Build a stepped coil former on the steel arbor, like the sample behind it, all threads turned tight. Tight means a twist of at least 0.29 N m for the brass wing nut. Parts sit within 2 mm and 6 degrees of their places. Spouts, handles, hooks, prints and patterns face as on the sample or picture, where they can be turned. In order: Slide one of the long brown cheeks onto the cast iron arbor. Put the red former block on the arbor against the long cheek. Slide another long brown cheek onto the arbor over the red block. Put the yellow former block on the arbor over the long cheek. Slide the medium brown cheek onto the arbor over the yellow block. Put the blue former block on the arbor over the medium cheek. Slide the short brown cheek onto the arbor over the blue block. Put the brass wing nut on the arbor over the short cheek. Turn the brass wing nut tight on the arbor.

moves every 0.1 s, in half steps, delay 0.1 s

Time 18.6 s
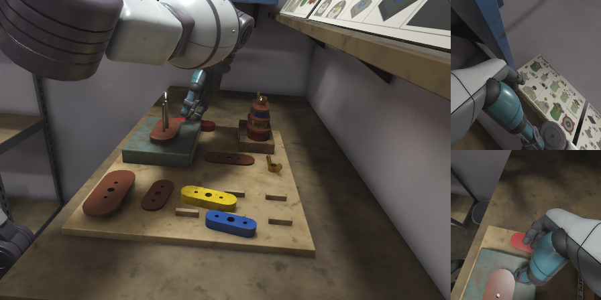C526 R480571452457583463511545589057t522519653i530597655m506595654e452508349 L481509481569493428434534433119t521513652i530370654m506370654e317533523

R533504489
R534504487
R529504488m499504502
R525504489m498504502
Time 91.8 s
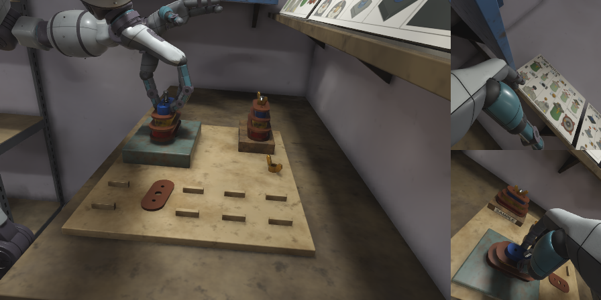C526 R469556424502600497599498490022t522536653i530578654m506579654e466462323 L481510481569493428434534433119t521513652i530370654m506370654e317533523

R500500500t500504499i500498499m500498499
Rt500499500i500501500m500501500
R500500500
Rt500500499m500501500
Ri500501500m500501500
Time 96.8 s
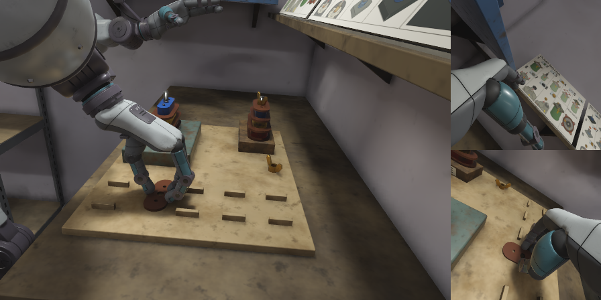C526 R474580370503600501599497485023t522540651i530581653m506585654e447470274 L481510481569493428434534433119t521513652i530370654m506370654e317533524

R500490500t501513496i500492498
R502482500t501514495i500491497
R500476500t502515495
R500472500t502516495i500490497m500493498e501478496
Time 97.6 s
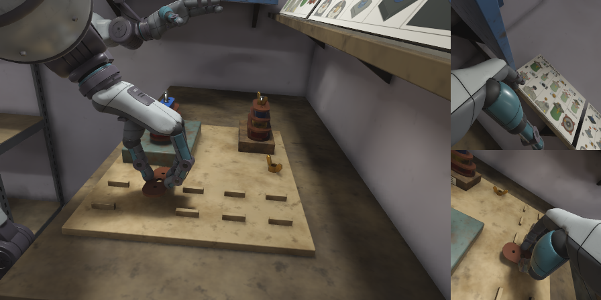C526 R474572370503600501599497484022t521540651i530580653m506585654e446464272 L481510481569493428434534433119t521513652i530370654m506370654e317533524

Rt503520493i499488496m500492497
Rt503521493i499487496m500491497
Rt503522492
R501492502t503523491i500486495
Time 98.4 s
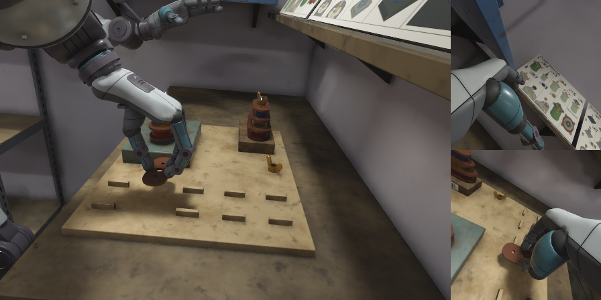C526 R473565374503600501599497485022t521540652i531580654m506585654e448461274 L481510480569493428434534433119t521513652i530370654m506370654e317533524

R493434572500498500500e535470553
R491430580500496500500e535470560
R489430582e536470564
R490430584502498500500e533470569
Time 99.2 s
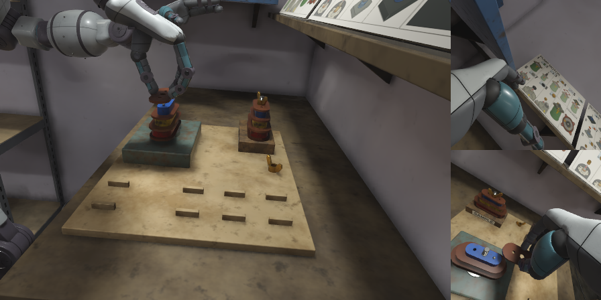C526 R469541410503600502599497489022t521540652i530579653m506585654e462452304 L481510481569493428434534433119t521513652i530370654m506370654e317533523

R493490591e521508587
R493508566e513516565
R496516534e506516534
R498518508e502512511
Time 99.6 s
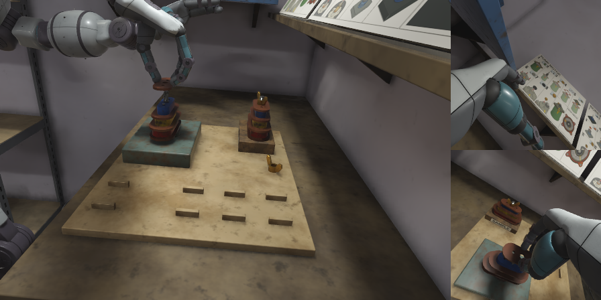C526 R468541424503600502599497490022t521540652i530579653m506585654e465454318 L481510481569492428434534433119t521513652i530370654m506370654e317533523

hold
R500502498
hold
hold
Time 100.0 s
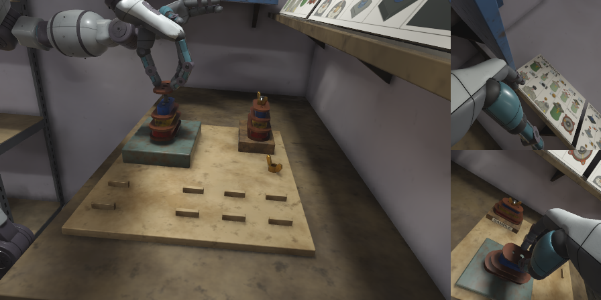C526 R468543424503600503599497490022t521540652i530579653m506585654e465455318 L481510481569493428434534433119t521513652i530370654m506370654e317533523

R502502500
R502504500498500501500
R501506502497502503500
R501504502497502503500
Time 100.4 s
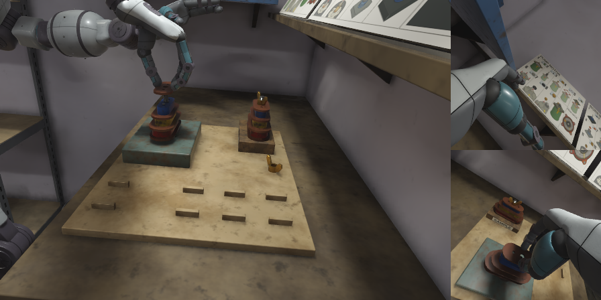C526 R468544424502600502599498490022t521540652i530579653m506585654e466455319 L481510481569493428434534433119t521513652i530370654m506370654e317533523

R501504502
R500504500
R498508500
R500508500
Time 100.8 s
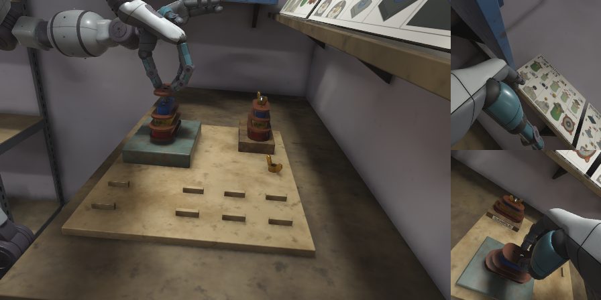C526 R468545425501600501599499489022t521540652i530579653m506585654e466456320 L481510481569493428434534433119t521513652i530370654m506370654e317533524

R500506500
hold
hold
R500514500
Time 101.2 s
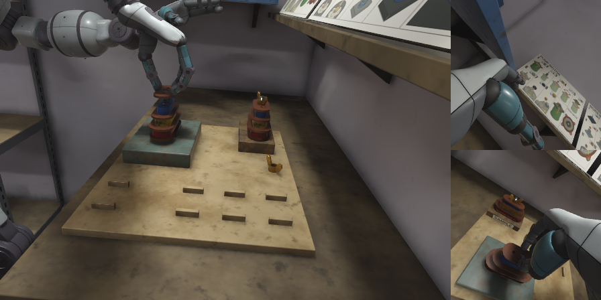C526 R468546425501600501599499489022t521540652i530579653m506585654e466457320 L481510481569493428434534433119t521513652i530370654m506370654e317533523

R500526500t504526490
R500530500t503519493i500488496m500491497
R502524500t501505499i500496500m500495499e501510504
R502514500t500495501i500502501m500497500
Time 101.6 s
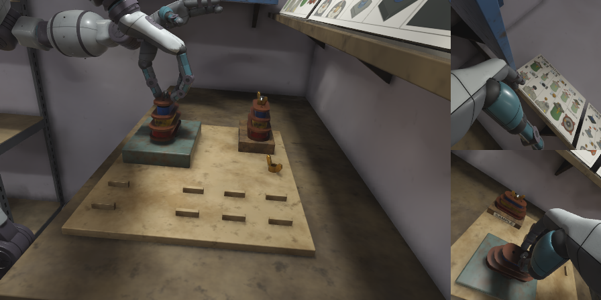C526 R468551425501600501599499489022t521540652i530579654m506584654e466460320 L481510481569493428434534433119t521513652i530370654m506370654e317533523

Rt500494501i500503501
Rt500494501i500504501
Rt501494501
Rt501493501i500502500m500501500
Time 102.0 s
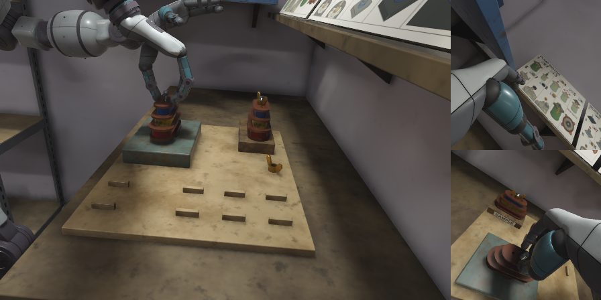C526 R469551425501600501599499489027t521535653i530582655m506583654e466460320 L481510481569493428434534433119t521513652i530370654m506370654e317533523

Rt501489501i500505500m500505500
R498500501t500488501i500508500m501509500
Rt500494500i500506500m501509500
R500498500t499500500m500503500
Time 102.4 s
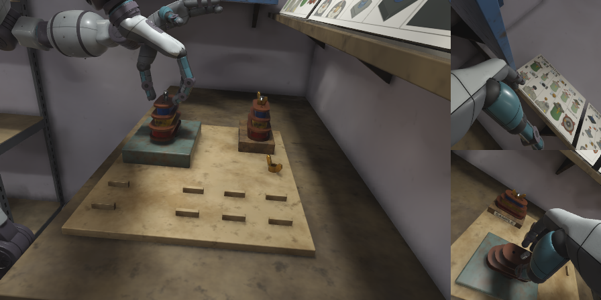C526 R468551425501600501599499489047t522523654i530589655m506591654e466460321 L481510481569493428434534433119t521514652i530370654m506370654e317533523

hold
R500498500t500502500
R500492500m500499500
R500482500
R502470499
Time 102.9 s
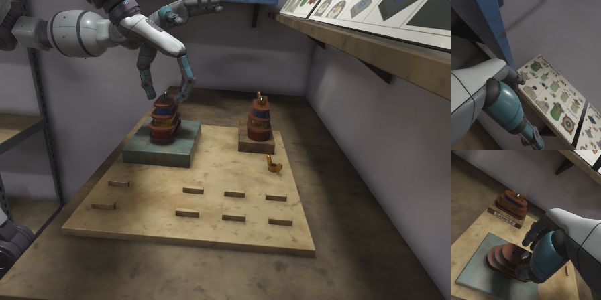C526 R468550425501600501599499489045t521525654i530590655m506590654e466459320 L481510481569493428434534433119t521514652i530370654m506370654e317533523

R507462497
R509468496e500474492
R509480496
R507490497
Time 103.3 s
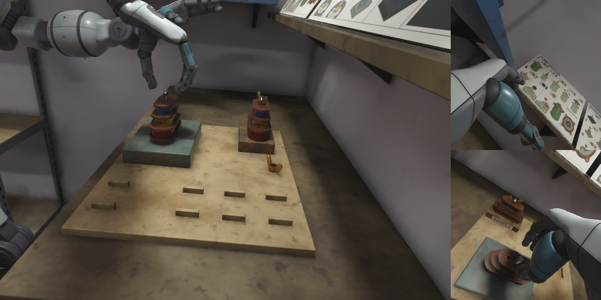C526 R470544424501600501599499489045t521525654i530590655m506590654e466455319 L481510481569493428434534433119t521513652i530370654m506370654e317533523

hold
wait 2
Rt500499500i500502501m500499500
Rt500491501i498512502m500490496
Rt500477502i495523502m501473475
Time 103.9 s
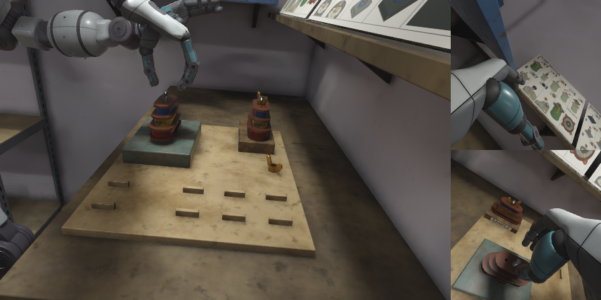C526 R470543424501600501599499489046t521524654i530592655m506589654e466454318 L481510481569493428434534433119t521513652i530370654m506370654e317533523

Rt500469500i493532498m502466451
Rt500472497i494524496m502478452
Ri496514496
Rm501500487
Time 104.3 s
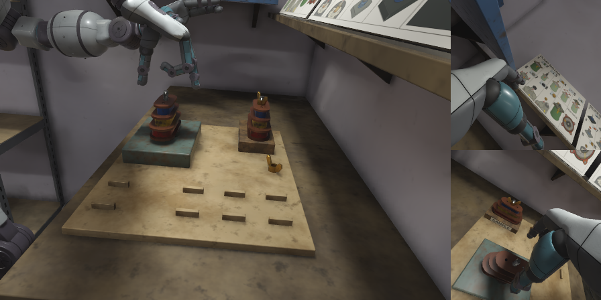C526 R470543424501600501599499489079t521491653i522625654m508554602e466454318 L481510481569493428434534433119t521513652i530370654m506370654e317533523

hold
Rm500500496
hold
R505496497t500508501i500497501
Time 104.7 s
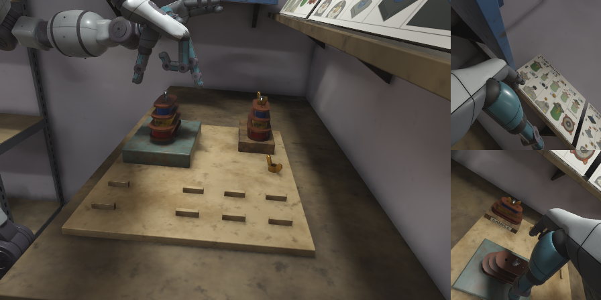C526 R470543424501600501599499489085t521487652i521629653m508554593e466454318 L481510481569493428434534433119t521513652i530370654m506370654e317533523

R514490493500498500500t500511501i500493502
R532484487500494500500t500512501i500490502
R553482477500492500500t500511500i500490501e493474461
R571480468500492500500t500511500i500490500e489470450
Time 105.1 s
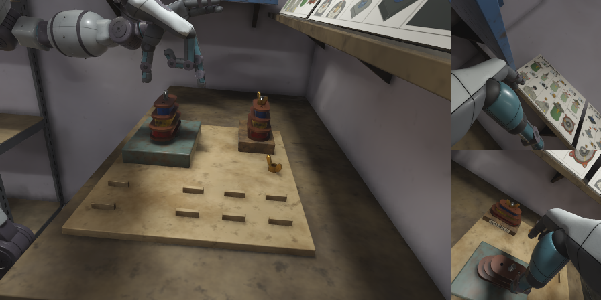C526 R476540421501600501600499493065t521501653i521618655m508554593e465451313 L481510481569493428434534433119t521514652i530370654m506370654e317533524

R585484462500490500500t500511500i500491500e486474445
R594490460500488500500t500510500i500490500e485482443
R598496459500486500500t500511500i500490500e484486447
R596502459500486500500t500510500i500490500e484492453
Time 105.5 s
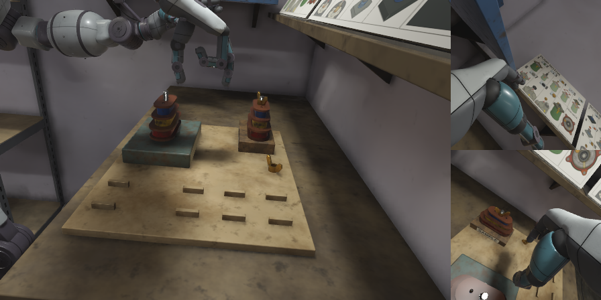C526 R495538413501600500600499501045t521514653i521605655m508554593e462447303 L481510481569493428434534433119t521513652i530370654m506370654e317533523

R596508459500488500500t500509500i500490500e487498460
R592522458500488500500t500509500i500490500e489510469
R589536461500486500500t500509500i501490500e491518475
R582552464500486498500t500509500i501490500e493526484
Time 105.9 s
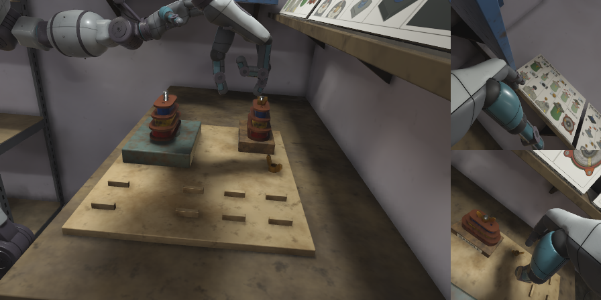C526 R517543404500600500599500512025t521528653i522591655m508554592e460448296 L481510481569493428434534433119t521513652i530370654m506370654e317533523

R573568468500486498500t500509500i501489500e497538493
R566576472500488498500t500509500i500493500e500544498
R559584475500488500500t500503500i501493500e501548504
R552582479500488500500t500503500i501495500e502548509
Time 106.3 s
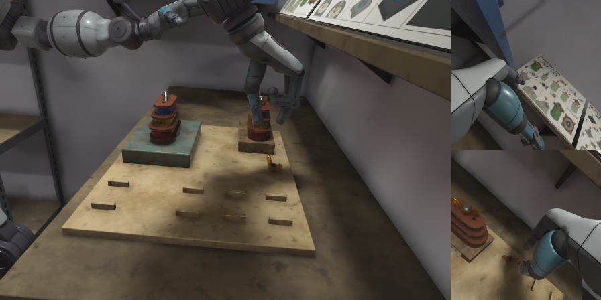C526 R529557399499600499598501520012t521536653i523582655m508554592e460456296 L481510481569493428434534433119t521514652i530370654m506370654e317533523

R541576483500492498500t500503499i501494499e499544512
R525566489502494499500t501512497i502487497m500500497e500540510
R511548496t500499500i500499500m500501500
R502530499t500498501i499504501
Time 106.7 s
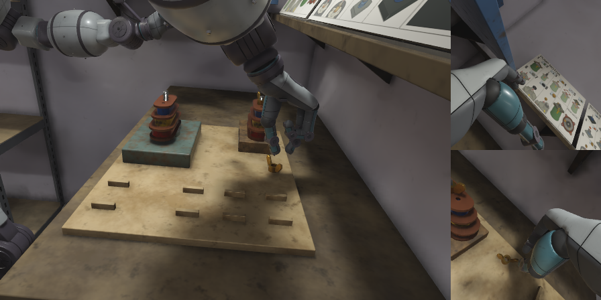C526 R535570396499600500597500525000t522542652i525572654m508554591e460463298 L481510481569493428434534433119t521513652i530370654m506370654e317533523

Rm500500502
hold
R498502501
hold
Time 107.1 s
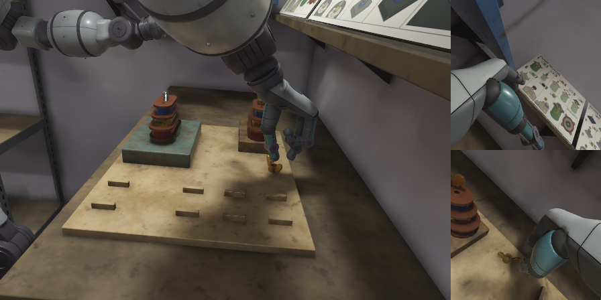C526 R535571396500600500597500525007t522538653i523578655m508554593e460465298 L481510481569493428434534433119t521513652i530370654m506370654e317533523

hold
R501508502500498500500t500501500i500499500
R501518502
R500526502t500501500
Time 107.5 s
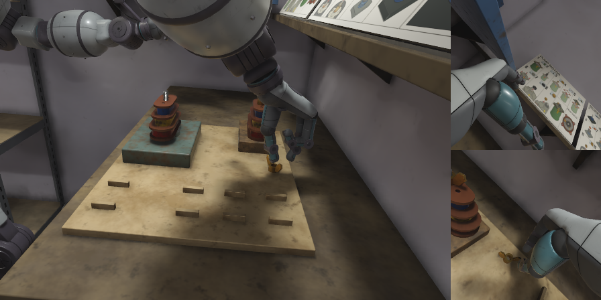C526 R535573397500600500597500526007t522539653i523577655m508554593e460466299 L481510481569493428434534433119t521514652i530370654m506370654e317533523

R500526502
R500524500
R500522500
Re501502506
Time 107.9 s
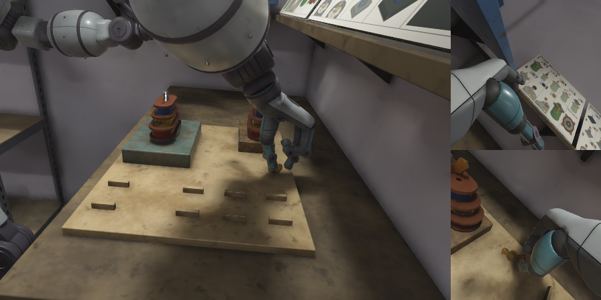C526 R535578397500600500597500526006t522539653i524577655m508554593e459470300 L481510481569493428434534433119t521513652i530370654m506370654e317533523

hold
hold
R498504500t499502500i500498500
Rt500505500i501495500
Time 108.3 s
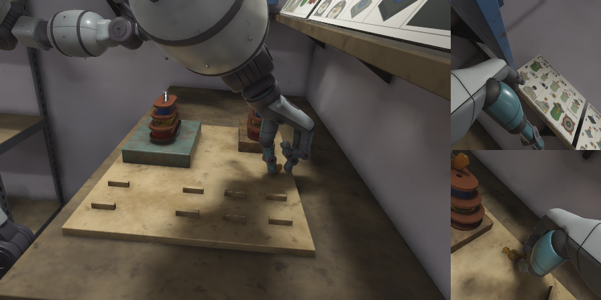C526 R535579397500600500597500526004t521540653i524576655m508554593e460469301 L481510481569493428434534433119t521514652i530370654m506370654e317533524

Rt500505500i501495500
Rt500505500i501495500
Rt500505500i501495500
Rt500505500i500495500
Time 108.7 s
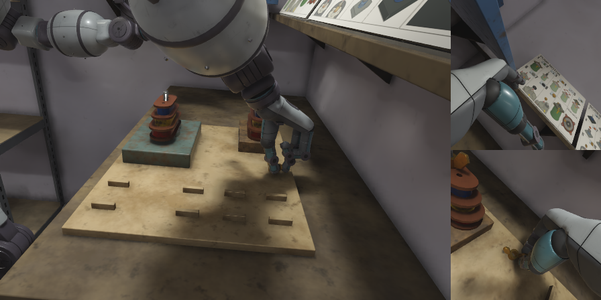C526 R535579397500600500597500526000t522546653i525570655m508554593e459469301 L481510481569493428434534433119t521513652i530370654m506370654e317533524

Rt500503500i500496500
Rt500505498i500495498m500500499
Rt501510496i502490496m500500496
Rt502514494i503486494
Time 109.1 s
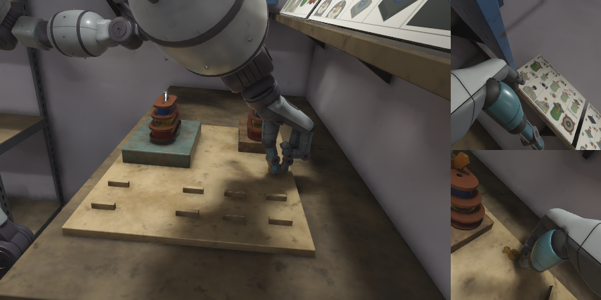C526 R535579397500600500597500526000t521547653i525568655m508554591e459469301 L481510481569493428434534433119t521514652i530370654m506370654e317533524

Rt501513495m500500496
R500496500t501513496m500500496
R500492500m500500496
R500484500m500500496
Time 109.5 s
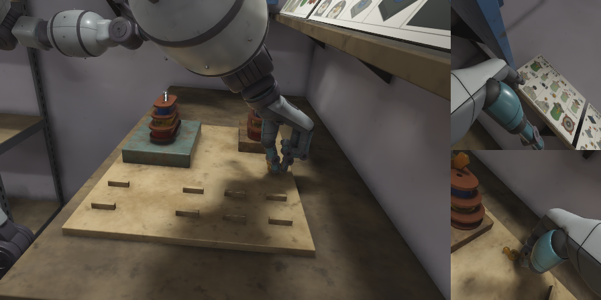C526 R535578397500600500597500526000t521548653i526567655m508554586e459469300 L481510481569493428434534433119t521513652i530370654m506370654e317533524

R500480500
R500474500m500500496
R500472500
R500472500t502513496m500500497
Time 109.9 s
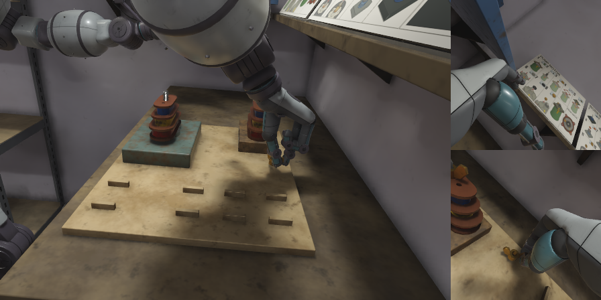C526 R535573397500600500597500526000t521548653i526568655m509554581e459466299 L481510481569493428434534433119t521513652i530370654m506370654e317533524

R500478500m500501498
R500488500
hold
hold
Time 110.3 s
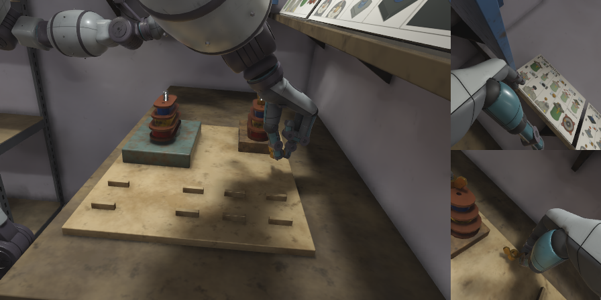C526 R535570397500600500597500526000t522548653i526568655m509555579e459465298 L481510481569493428434534433119t521514652i530370654m506370654e317533524

R495488503e502486500
R486474505
R466458513500502498500
R444454518500504498500
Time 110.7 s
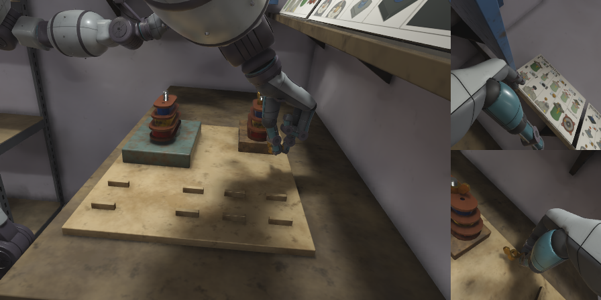C526 R532566398501600500597499525000t522548653i526568655m509555579e459461297 L481510481569493428434534433119t521513652i530370654m506370654e317533524

R426446526500506498500e498472483
R419440528500506498500e499466487
R415438529500506498500e498468491
R413438529500508498500e499472496
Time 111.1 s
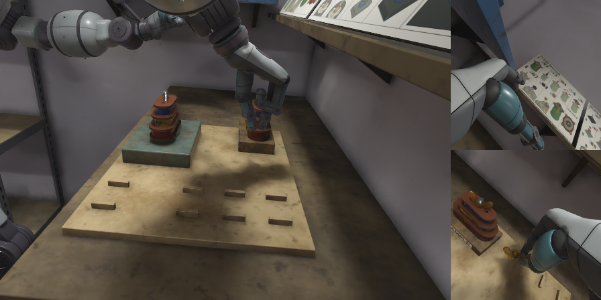C526 R516554403503600501598497521000t522548653i526568655m509555579e458456293 L481510481569493428434534433119t521513652i530370654m506370654e317533524

R413442531500508498500e501474502
R408448532502508500500e504478509
R406456533502506500500e507482516
R403466535500506498500e511490525
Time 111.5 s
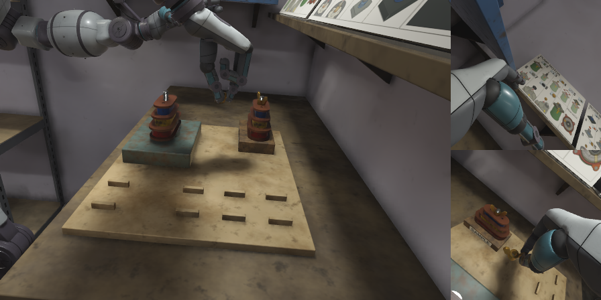C526 R497542410505600503599495515000t522548653i526568655m509555579e459451294 L481510481569493428434534433119t521513652i530370654m506370654e317533524

R399480536500506498500e512502536
R399488536500508498500e515510542
R404498533500508500500e516514547
R419504528500506500500e514518546
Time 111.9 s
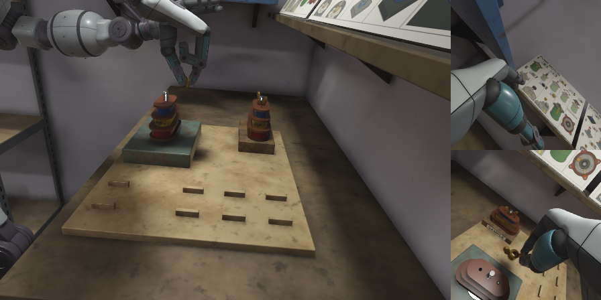C526 R477539417507600503599493510000t522548653i526568655m509555579e462453302 L481510481569493428434534433119t521514652i530370654m506370654e317533524

R451512517e509518531
R480522508e504518517
R496520501e503512507
hold
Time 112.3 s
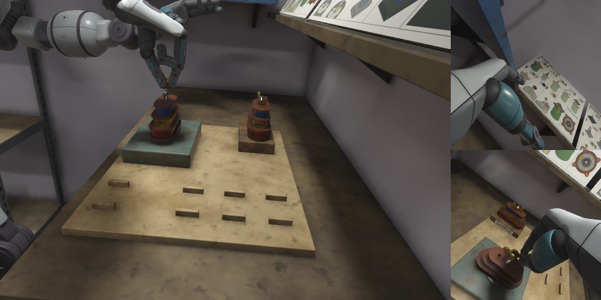C526 R470542419507600503599493509000t522548653i526568655m509555579e463457306 L481510481569493428434534433119t521513652i530370654m506370654e317533524

hold
hold
R500502500500502500500
R500506500499502498500
R500512500
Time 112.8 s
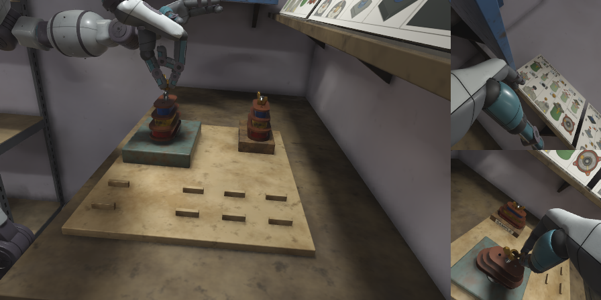C526 R470543419507600503599493508000t522548653i526568655m509555579e463457307 L481510481569493428434534433119t521513652i530370654m506370654e317533523

R500514502
hold
hold
Rt503513496m500501499
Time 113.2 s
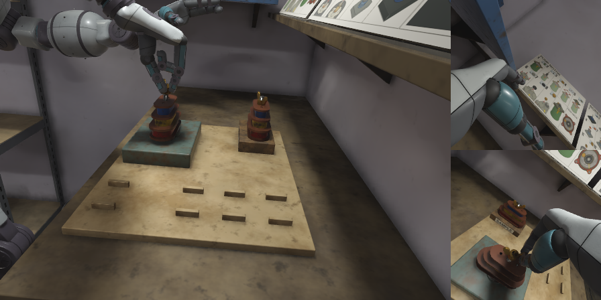C526 R470545419508600502599492508000t522548653i526568655m509555579e463458308 L481510481569493428434534433119t521513652i530370654m506370654e317533523

hold
R500502500
R500506500
R500512500
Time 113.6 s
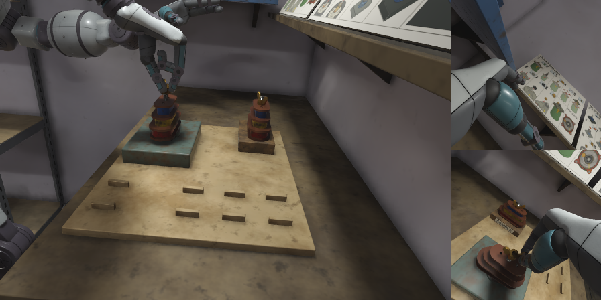C526 R470545419508600502599492508000t522548653i526568655m508556578e463459308 L481510481569493428434534433119t521513652i530370654m506370654e317533523

R500514500
R500512500
R500506500
hold
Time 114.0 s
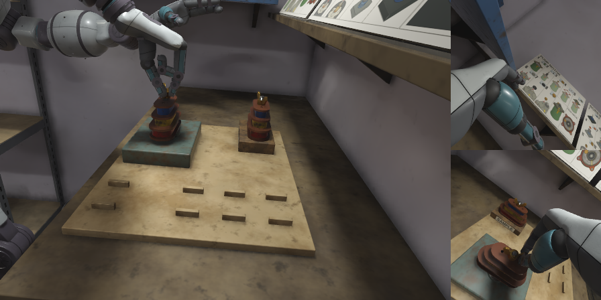C526 R470547419508600502599492508000t522548653i526568655m508556578e463460308 L481510481569493428434534433119t521513652i530370654m506370654e317533523

hold
Rt502507498i501492497
Rt515511497i499506501m500497507
Rt542531486i498549501m499503542
Rt555547470i504586484m497549574
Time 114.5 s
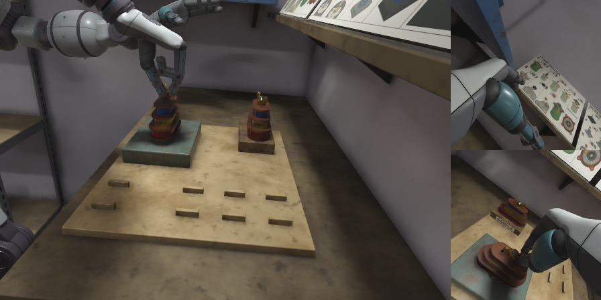C526 R469548418508600502599492508000t531551654i524584657m509551594e463460307 L481510480569493428434534433119t521513652i530370654m506370654e317533524

Rt551562453i511587469m497619548
R511502521t531572440i511557465m499621505
Rt524567441i508525478
R524504530500506500500t511541457i503505495m501520486
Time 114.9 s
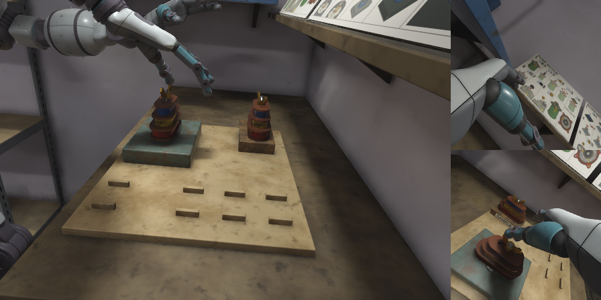C526 R469547418509600503599491509040t581616603i535674623m506678637e463460307 L480509480569493428434535433119t521514652i530370654m506370654e317533523

Rt499504495i497486514m500499500
Rt498485511i489449533m499449521
Rt482470516i489412531m500394502
Rt469455509i495412515m503389457
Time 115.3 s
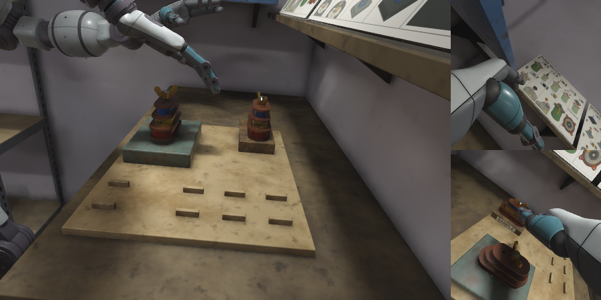C526 R470548419508600503599492508000t573607609i525622655m505620654e463461308 L481509480569493428434535433119t521514652i530370654m506370654e317533524

Rt459451493i500438499m504434444
Rt471465490i501472495
Rt483479495
Rt492495494i501496499m500500493
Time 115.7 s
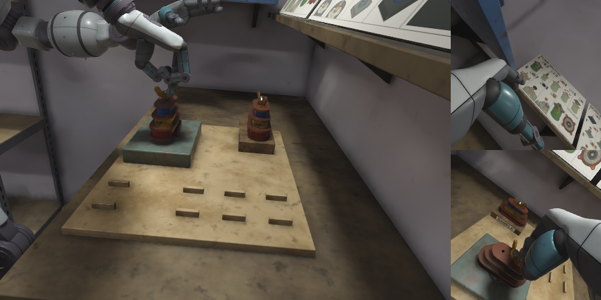C526 R470548420508600503599492508000t534557604i525563654m509554599e463461308 L481510481569493428434534433119t521514652i530370654m506370654e317533524

R497500495t497498497i500497499
R493498488t498499498e497492493
R485494484t499499498i500501501
R473494494i500498500
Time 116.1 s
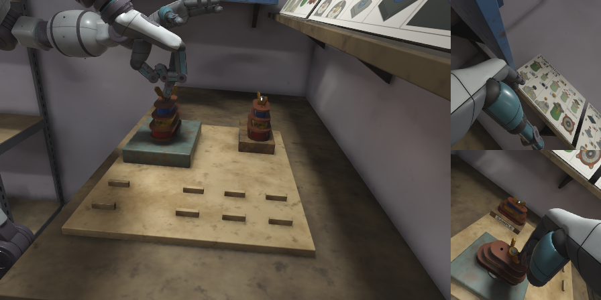C526 R469547417508600503599492508000t530555601i526561654m508554593e462460306 L481510481569493428434534433119t521514652i530370654m506370654e317533523

R461500509i500498500
R463502528e509512541
R475500544e512508552
R494502552e512506554
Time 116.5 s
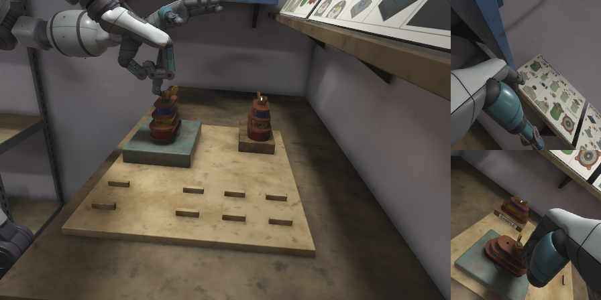C526 R462547422508600503599492507000t530555600i526561654m508554593e464462313 L481510480569493428434534433119t521514652i530370654m506370654e317533523

R511502550e509506547
R532500540i500499500e505500530
R545500525i500499500e501496513
R552500504e498492491
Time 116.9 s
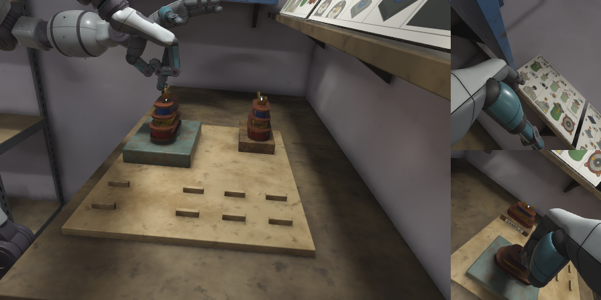C526 R467547430508600502599492507000t530554600i526558653m508554593e465462320 L481509481569493428434534433119t521514652i530370654m506370654e317533523

R549502485i500501500e496490474
R539500466e494490457
R525500455i500502501e492490449
R504500448e490494448
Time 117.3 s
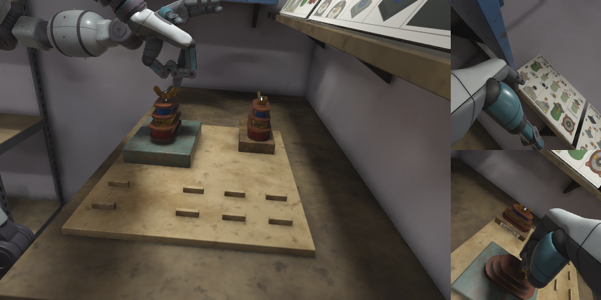C526 R475547425508600503599492508000t530553600i526558653m508554593e464460313 L481510481569493428434534433119t521514652i530370654m506370654e317533524

R485500449i499502501e489496452
R466500459e491500467
R456502475e495504485
R449502496e502510509
